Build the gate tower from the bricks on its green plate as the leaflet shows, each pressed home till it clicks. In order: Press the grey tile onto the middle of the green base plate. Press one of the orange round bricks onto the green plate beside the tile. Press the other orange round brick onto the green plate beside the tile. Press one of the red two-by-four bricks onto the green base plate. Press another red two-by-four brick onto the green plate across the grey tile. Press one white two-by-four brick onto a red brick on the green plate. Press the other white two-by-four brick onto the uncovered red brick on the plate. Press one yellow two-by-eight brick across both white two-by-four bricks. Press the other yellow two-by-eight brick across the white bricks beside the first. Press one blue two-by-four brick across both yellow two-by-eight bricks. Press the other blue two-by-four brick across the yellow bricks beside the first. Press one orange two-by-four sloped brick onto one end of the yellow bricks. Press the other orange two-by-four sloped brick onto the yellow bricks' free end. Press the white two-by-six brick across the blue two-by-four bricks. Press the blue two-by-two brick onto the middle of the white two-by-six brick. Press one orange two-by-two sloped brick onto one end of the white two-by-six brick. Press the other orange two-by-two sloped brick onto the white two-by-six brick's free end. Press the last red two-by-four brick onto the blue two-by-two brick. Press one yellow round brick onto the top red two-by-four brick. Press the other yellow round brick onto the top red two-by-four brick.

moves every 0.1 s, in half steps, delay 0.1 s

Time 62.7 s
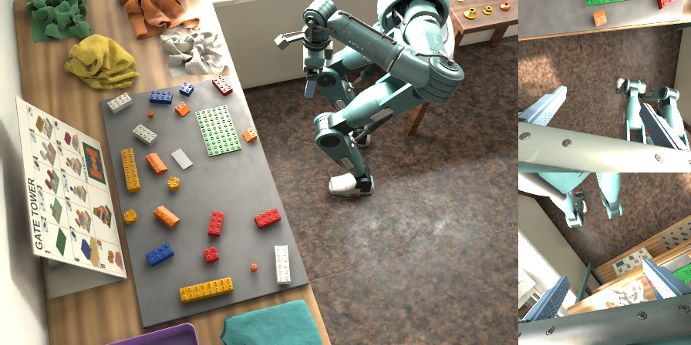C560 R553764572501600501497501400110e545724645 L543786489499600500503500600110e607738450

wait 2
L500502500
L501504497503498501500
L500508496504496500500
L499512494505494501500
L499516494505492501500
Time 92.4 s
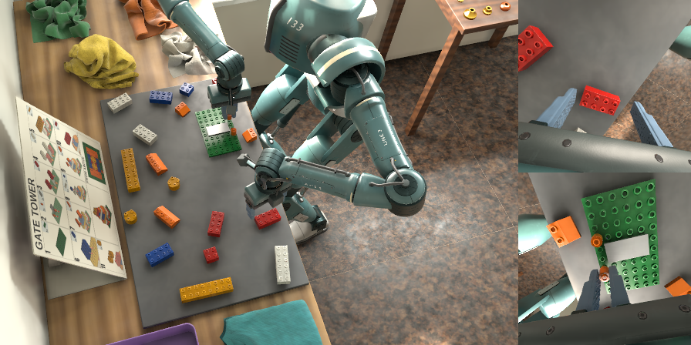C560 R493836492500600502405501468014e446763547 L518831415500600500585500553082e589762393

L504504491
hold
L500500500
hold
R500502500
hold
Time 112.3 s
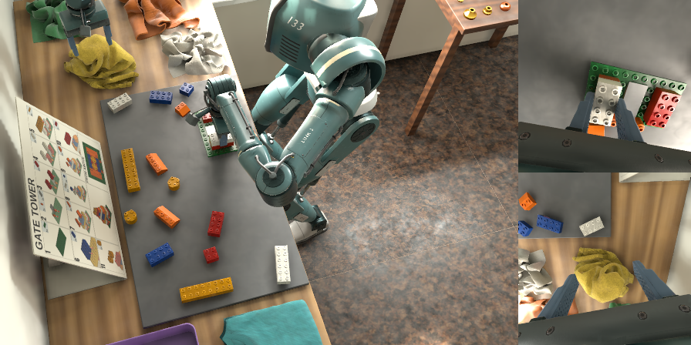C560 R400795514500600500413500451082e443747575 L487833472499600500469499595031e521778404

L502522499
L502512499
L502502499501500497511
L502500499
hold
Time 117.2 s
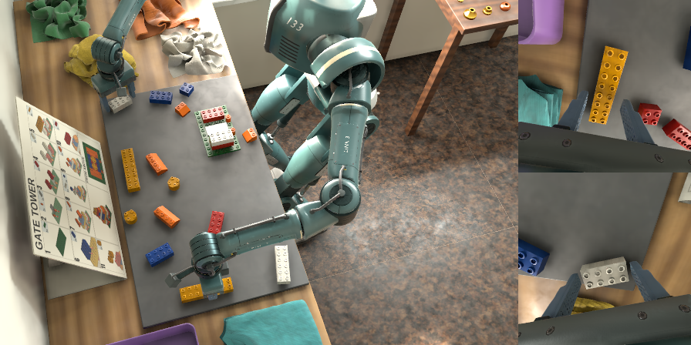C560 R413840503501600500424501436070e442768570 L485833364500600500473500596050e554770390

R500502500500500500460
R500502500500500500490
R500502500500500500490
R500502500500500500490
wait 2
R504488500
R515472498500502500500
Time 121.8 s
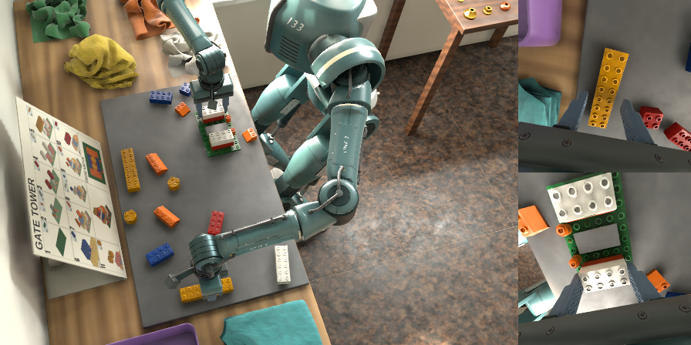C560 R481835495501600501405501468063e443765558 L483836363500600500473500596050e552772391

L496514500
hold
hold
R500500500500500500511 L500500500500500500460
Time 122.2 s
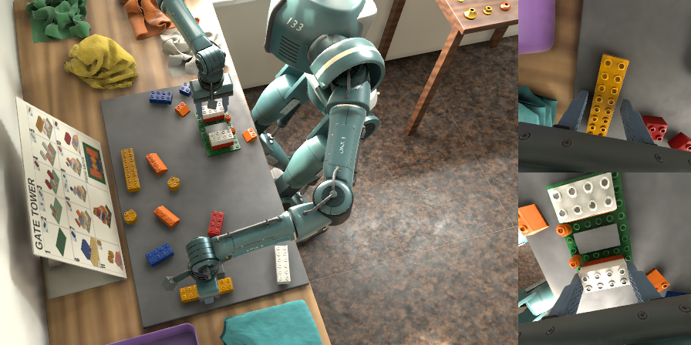C560 R481835495501600501405501468063e443765558 L482839363500600499474501597050e551772391

L500500500500500500460
L500500500500500500460
L500500500500500500462
hold
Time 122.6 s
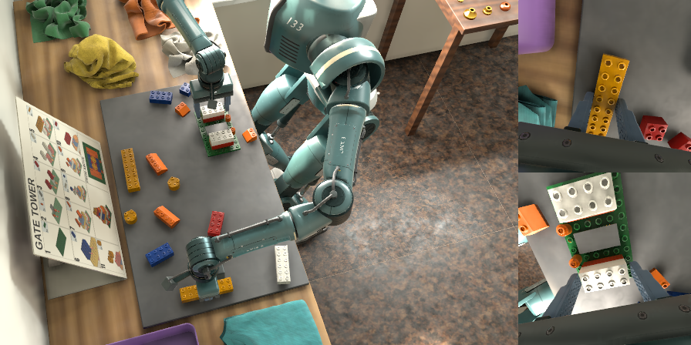C560 R481835495501600501405501468074e443765559 L482839363500600499474501597031e551772391

hold
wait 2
R502482499500500500508 L500484504
R498460501 L499466514500504500500
R485432506500502500500 L499448542501516502500
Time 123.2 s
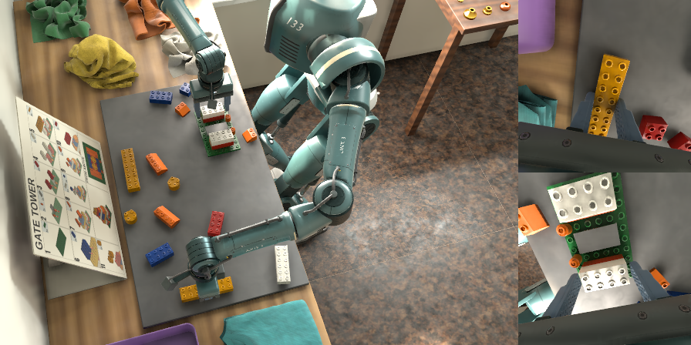C560 R481833495501600501405501468074e443765558 L482838364500600499474501597031e552772391

R469418514500504500500 L498444575503528501500
R449416523500506500500 L497448602502538499500e520478495
R430426532500508500500 L495458614502542499500
R417436537500510500500 L498470619502544499500
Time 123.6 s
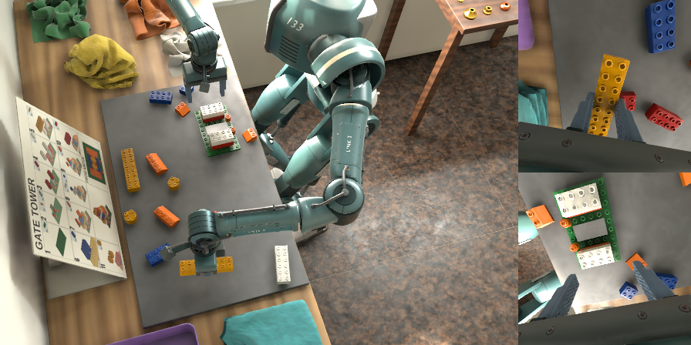C560 R475818498501600500404501471082e442756565 L482827377499600499492501600031e556768390

R413444537500510500500 L498478624502544499500
R409450539500510500500 L497484625502546499500
R408454540501510502500 L495488626502546499500
R407456543501510502500 L497490625502546499500e465498504
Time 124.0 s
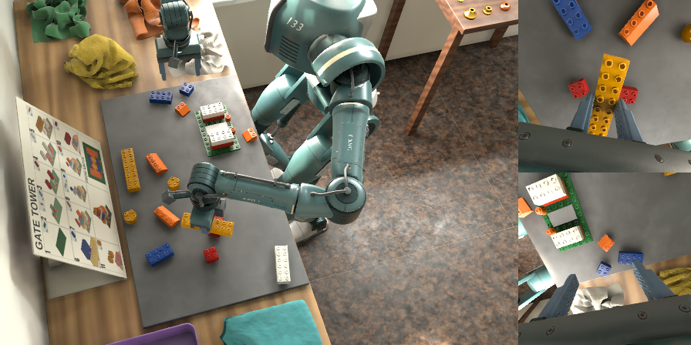C560 R457806505501600500402501478082e442751579 L481821402500600499523501597031e555767390

R409460539501508502500 L497492625502546499500
R421468535500508500500 L497494625502546499500
R434476530500508500500 L497498625502546499500
R454482520 L496498623503546501500
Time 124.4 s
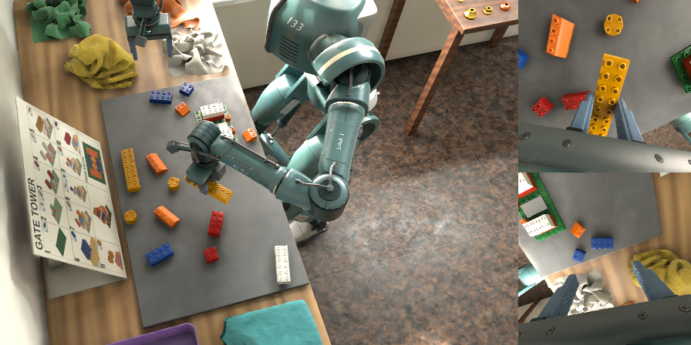C560 R437797514501600500401501485082e444749589 L480820432500600500558500582031e542768393

R472490512 L497500622503546501500
R487496505501502502500 L498502624500546500500e412506540
L497504622500544500500e408502549
L497506618500542500500
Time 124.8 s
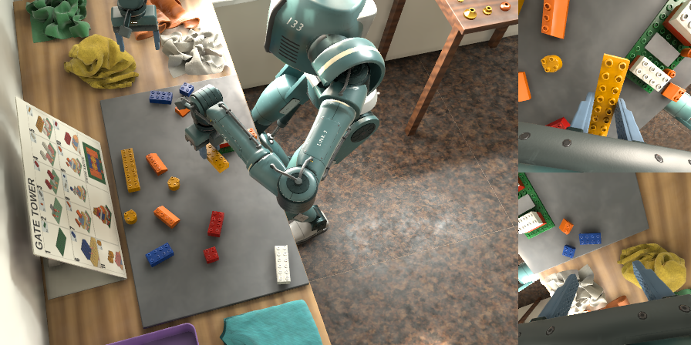C560 R431795516500600500401500487082e445748590 L480820455500600500579500562031e529770398

L497508609503540501500
L497514590502534499500
L497516567500524500500
L500520535501514502500
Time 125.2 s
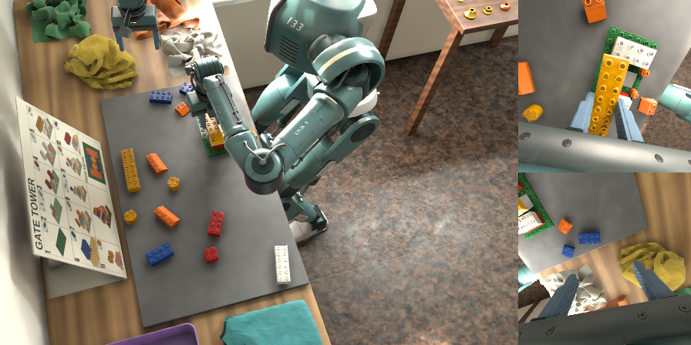C560 R431795516500600500401500487082e445748590 L479821477500600500593500537031e512772410

L500520512
L500514500
hold
hold
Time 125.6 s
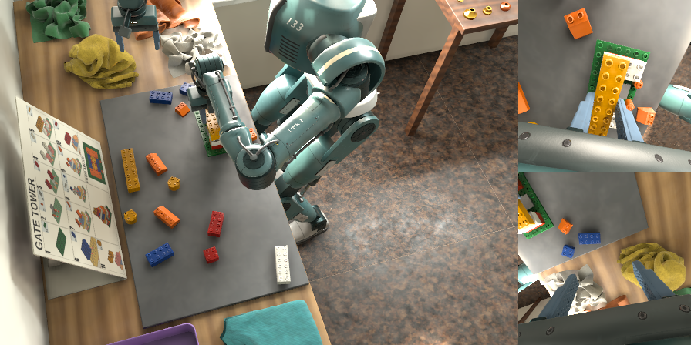C560 R431795516500600500401500487082e445748590 L479825482499600501595500531031e510774413

hold
L500502500
L501504502498500501500
L501506502
L501508502
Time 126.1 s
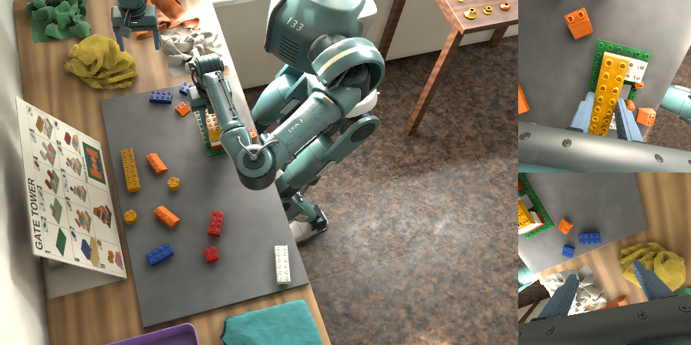C560 R431795516500600500401500487082e445748590 L479826482499600500595501531031e510774413

L500512500
L500518500
L500526500
L500534500
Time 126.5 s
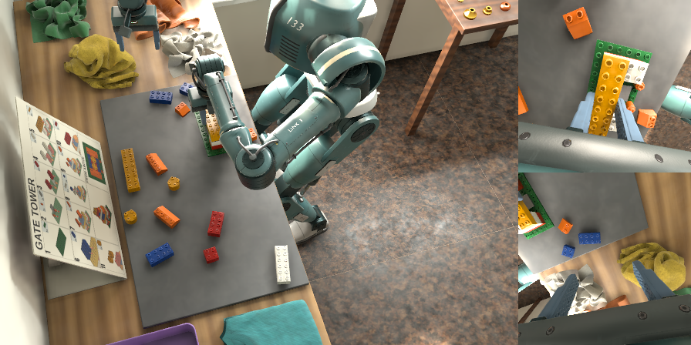C560 R432795516500600500401500487082e445748590 L479827482499600500595501531031e509775413

hold
hold
L502526499
hold
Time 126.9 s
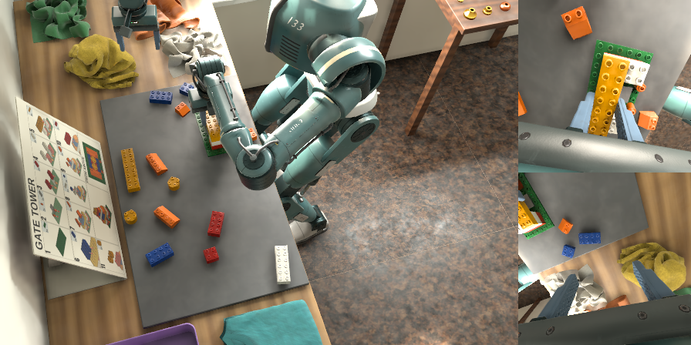C560 R432795516500600500401500487082e445748590 L479828482498600500595502531031e510776413

L502524499
L500512500
L500502500501500497511
L500498500
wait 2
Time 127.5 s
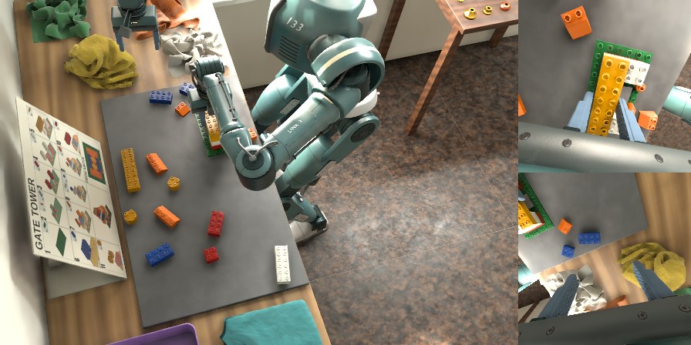C560 R431795516500600500401500487082e445748590 L479828482499600500595501531039e510776413

L500498500
L499484498
L498466497
L488442491
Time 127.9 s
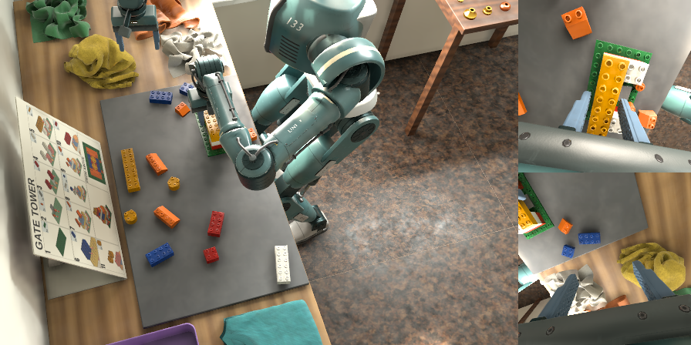C560 R431795516500600500401500487082e445748590 L479827482499600500595501531042e510775413

L472428484500500500503
L448444466
L426472453e501474495
L414500444500502500500
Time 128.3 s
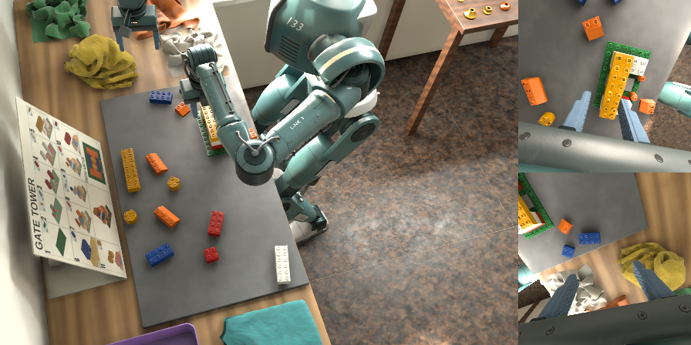C560 R431795516500600500401500487082e445748590 L473814478499600500595501531042e509768412

L414516444500502500503
L415530443498502501500
L414536444498502501500
L415540446
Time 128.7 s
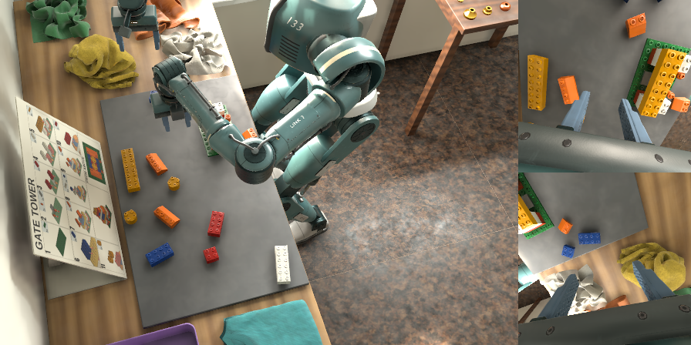C560 R431795516500600500401500487082e445748590 L456816467500600500595500530045e508768413

L418542446498502501500
L421544449498504501500
L424544450
L434540458
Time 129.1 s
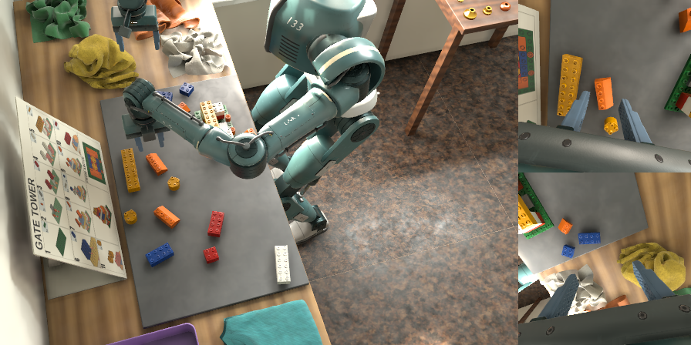C560 R431795516500600500401500487082e445748590 L439824455501600500596499528045e504770419

L448534466
L464524477
L478514485499502503500
L487506494
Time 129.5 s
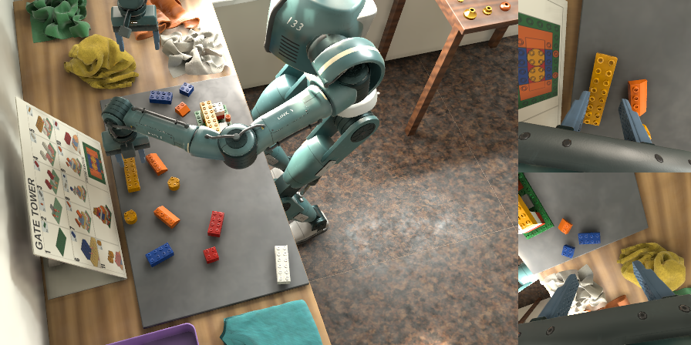C560 R431795516500600500401500487082e445748590 L428831448501600500596499528045e499773426

hold
hold
hold
L502510499500500500491e499494498
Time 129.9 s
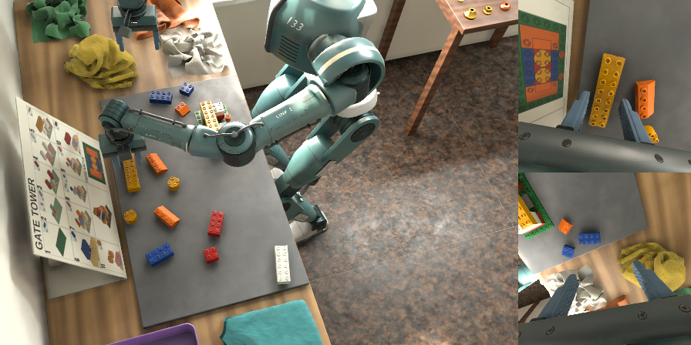C560 R431795516500600500401500487082e445748590 L426832447500600500596500527045e498773427

L500518500
L499518498500498500500
L500514500
L500508500
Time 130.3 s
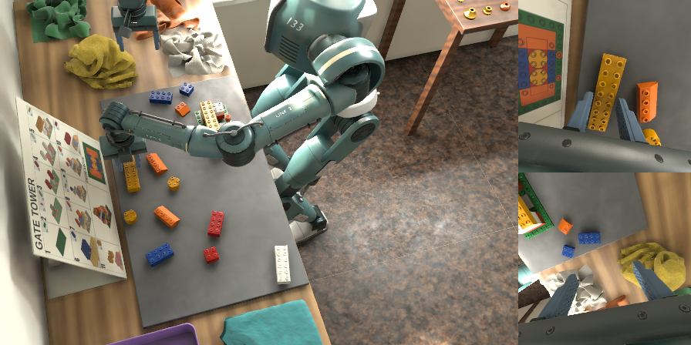C560 R431795516500600500401500487082e445748590 L426835447500600500596500527036e498773427

hold
hold
L500500500500500500464
hold
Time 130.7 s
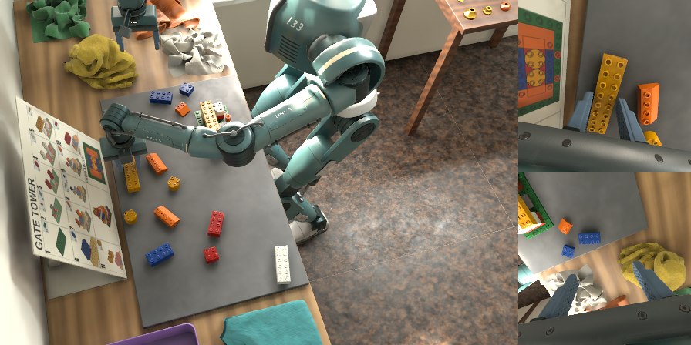C560 R431795516500600500401500487082e445748590 L426836447500600500596500528036e498773427

hold
hold
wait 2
L500482500
L504464502
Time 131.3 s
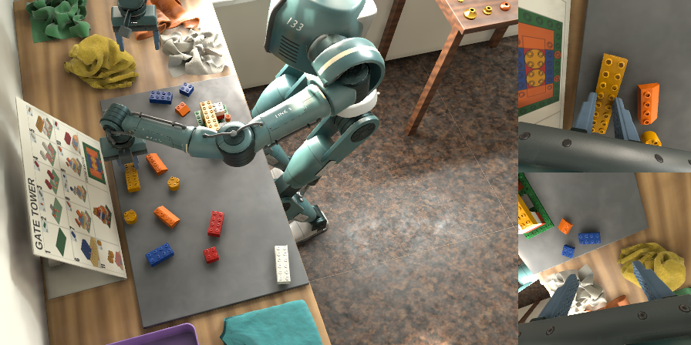C560 R431795516500600500401500487082e445748590 L426836447500600500596500528025e498773427

L525446515
L551442532
L572444544500498500500
L580450550
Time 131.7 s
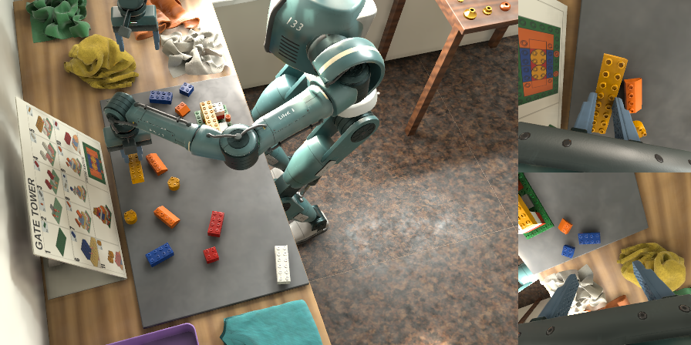C560 R431795516500600500401500487082e445748590 L431826450499600500596501527025e501770422

L587456553501498497500
L587458553
L588460555501498497500e519484477
Re501492502 L590464554e516482479
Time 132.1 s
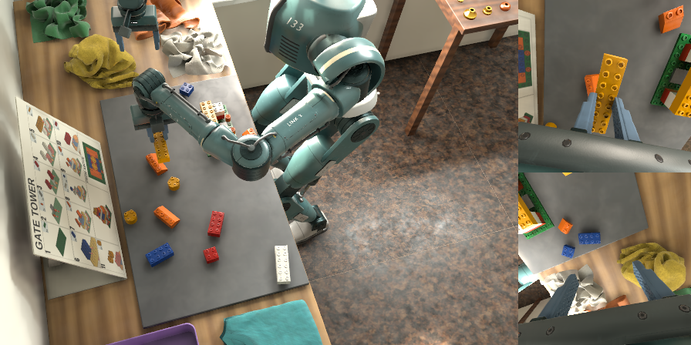C560 R431795516500600500401500487082e445748590 L448816461499600500596501529025e507767414

L592468557501498497500
L592472557
L593480559501498497500
L593490556
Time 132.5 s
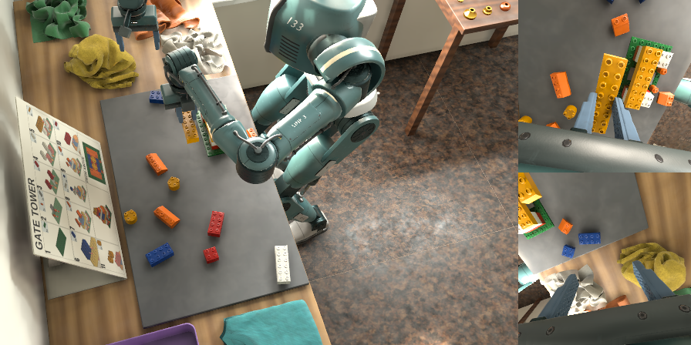C560 R431795516500600500401500487082e445747590 L467809472500600500595501530025e510765412

L590514554502498499500
L577538548
L549556532
L522560515
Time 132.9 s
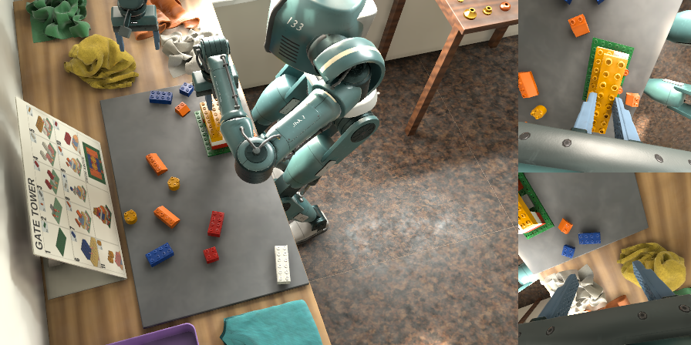C560 R431795516500600500401500487082e445747590 L485811483500600500595500531025e509767413

L506550503e504522500
L502534499e503508501
Le502502499
L500504500
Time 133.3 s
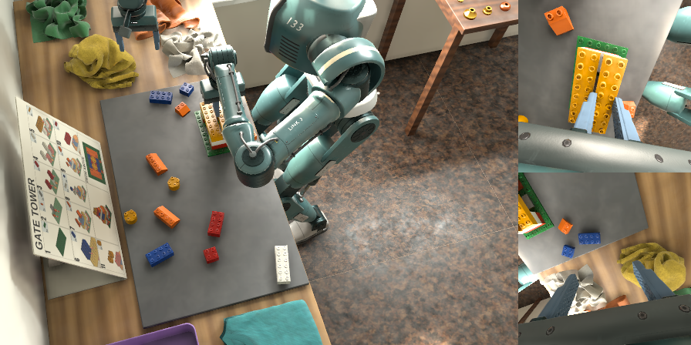C560 R431795516500600500401500487082e445747590 L488822485500600500595500531025e509772413

hold
hold
L496500500
L492502498
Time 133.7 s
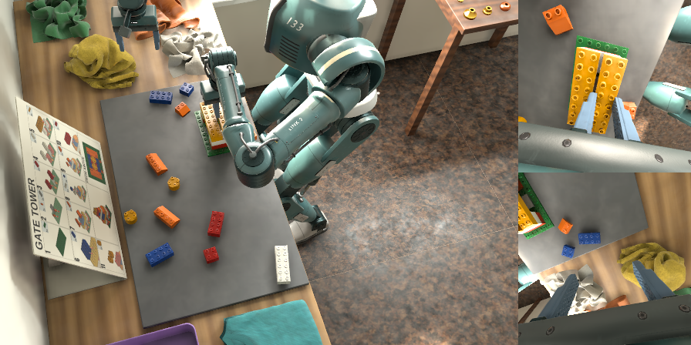C560 R431795516500600500401500487082e445747590 L488822485500600500595500531025e509772413

hold
L499504498
L500504500498500501500
L500506500
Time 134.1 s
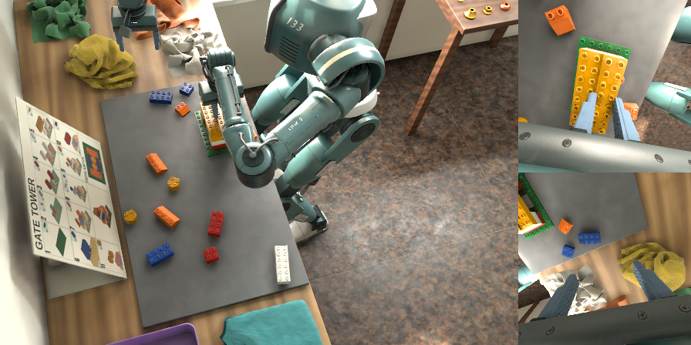C560 R431795516500600500401500487082e445747590 L487823485500600500595500531025e509773413

L500506500
L500506500
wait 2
L500502500
L500500500500500500510
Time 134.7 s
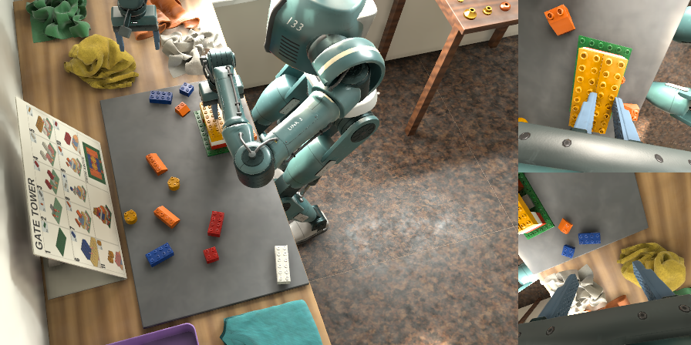C560 R431795516500600500401500487082e445747590 L487824485500600499595501531025e509773413

L500498500500500500507
hold
hold
hold
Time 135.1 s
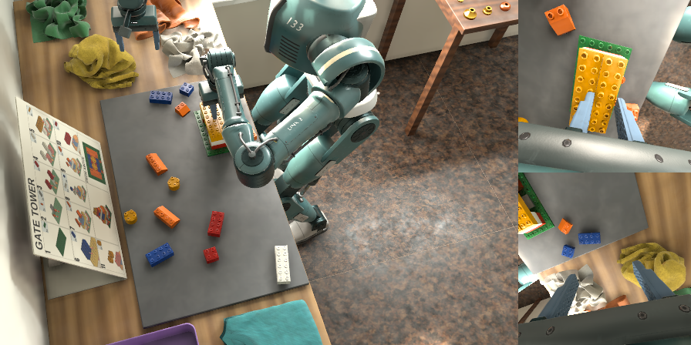C560 R431795516500600500401500487082e445747590 L486823485500600499595501531032e509773413

L500496500
L500492500500500500481
hold
hold
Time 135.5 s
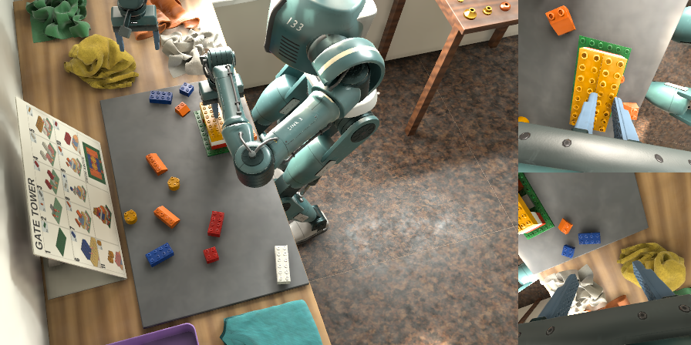C560 R431795516500600500401500487082e445747590 L487822485500600500595500531019e509772413

hold
hold
L500504500
L500510500
L500516500
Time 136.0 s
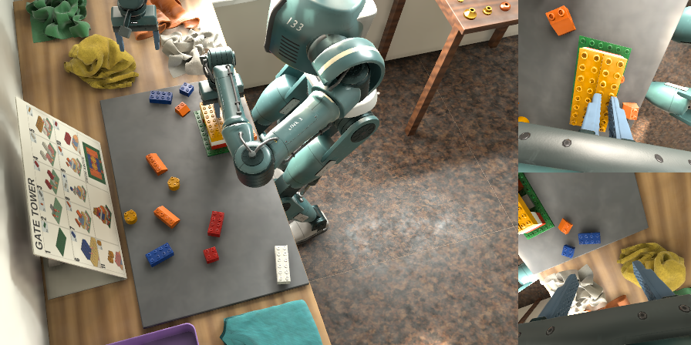C560 R431795516500600500401500487082e445747590 L487823485500600499595501531013e509772413

L500522500
L500530500
L500534500
L500534500
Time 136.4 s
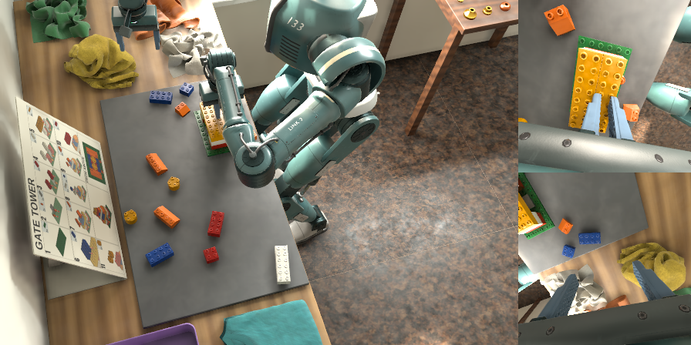C560 R432795516500600500401500487082e445747590 L487824485499600500595501531013e509773413

hold
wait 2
L500516500
R497502499 L499500498499500498540
R501512497 L496488489500498500540
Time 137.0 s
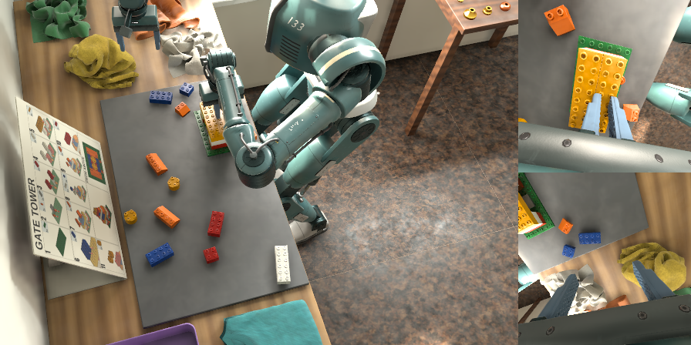C560 R432795516500600500401500487082e445748590 L487824485499600500595501531013e509773413

R508528493500504500500 L490478471500498500540
R516554491500508500500 L479478440500496500540
R521578488500510500500 L468484414500492500540
R522590487500512500500 L464492398500490500540
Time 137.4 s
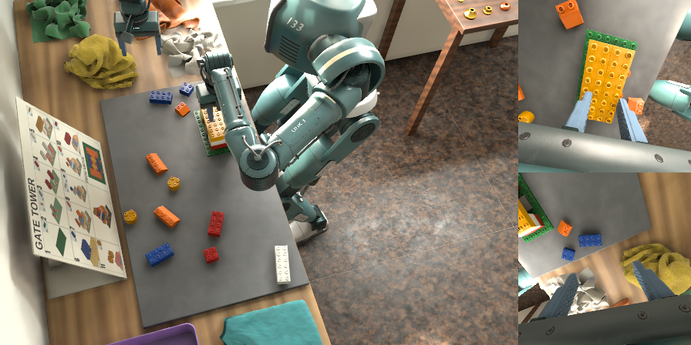C560 R433801515500600500401500490082e444750589 L484820479500600500595500533042e513771409

R523592484500512500500 L463498394500492500500
R524592486498512501500 L462504392500492500500
R522588487498512501500 L464506396500492500500
R519574489500510500500 L463508397500492500500
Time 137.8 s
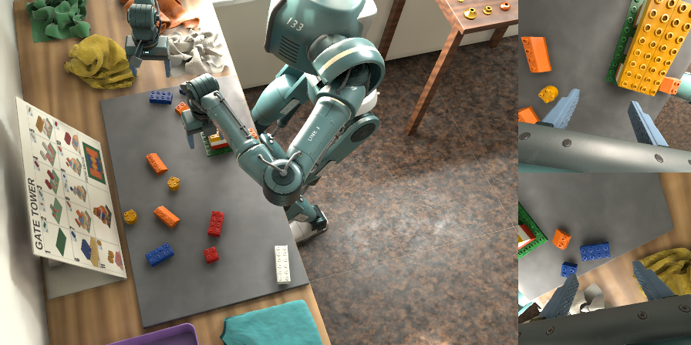C560 R438820512500600500400500498082e443758587 L477820457500600500592500539078e526769400

R516558491500508500500 L463510394500492500500
R510538494500506500500e499514491 L463512394498490501500
R507524496e499502494 L463512394498490501500
R503512498e500500496 L463514397498492501500e509492495
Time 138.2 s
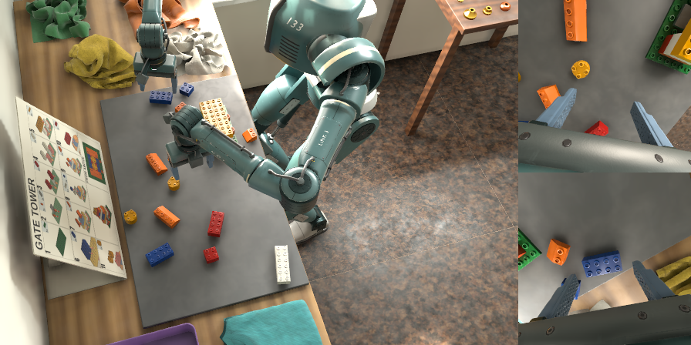C560 R442832511500600500400500505082e443764584 L469822435500600500590500544082e533769396

L462516395500492500500e503496498
L462514395498492501500
L465520397498492501500
L464520398498492501500
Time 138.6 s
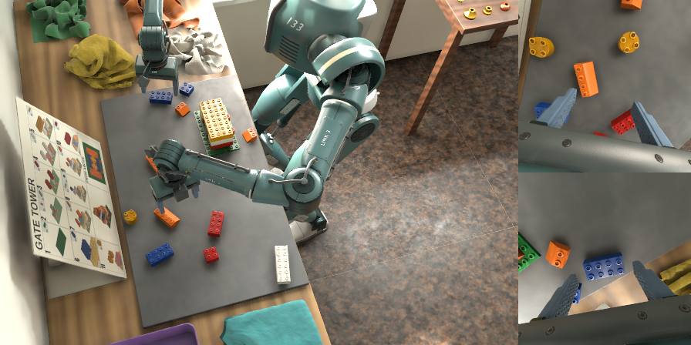C560 R442834510500600500400500505082e443764584 L461825413500600500587500550082e534768395

L466522402500492500500
L468522414498492501500
L473522430498494501500
L483520455
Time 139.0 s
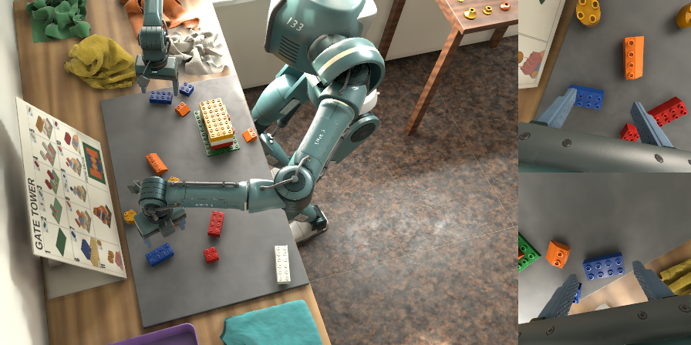C560 R442834510500600500400500505082e443764584 L455829392500600501584499555082e529770398

L490516476498498501500
L494510490
hold
hold
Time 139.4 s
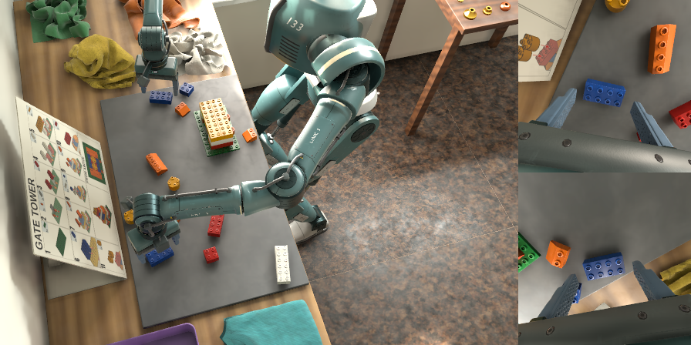C560 R442834510500600500400500505082e443764584 L452832385500600500583500556082e525771400

L501500502
L501504502
L500522500
L498540501500500500460
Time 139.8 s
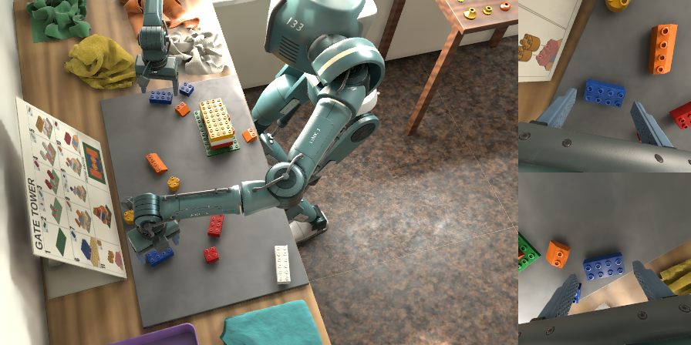C560 R442834510500600500400500505082e443764584 L452833386500600500583500556082e526771400

L498536501501500502460
L498520501501500502460
L500504500500500500460
L500502500500502500490
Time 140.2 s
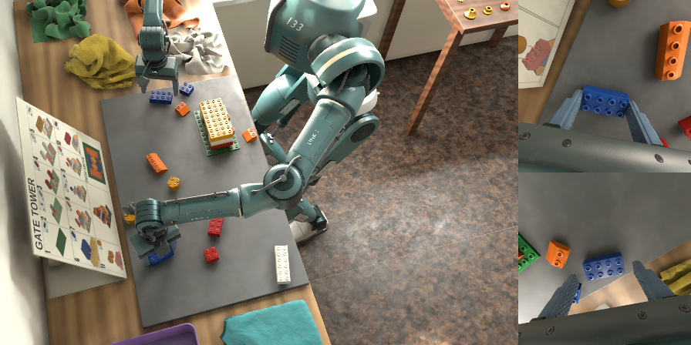C560 R442834510500600500400500505082e443764584 L452839386499600500583500556063e525774401

L500502500500500500490
L500502500500500500490
hold
hold
